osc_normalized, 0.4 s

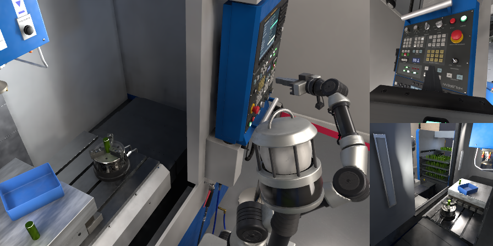R 126 -544 371, 83 -45 -34, 48 88 0, 0. Camera -105 697 1121, 38 -67 -64, -87 -49 -1

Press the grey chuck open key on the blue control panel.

[0.287, 0.011, -0.024, 0.000, 0.000, 0.000, 1.00]
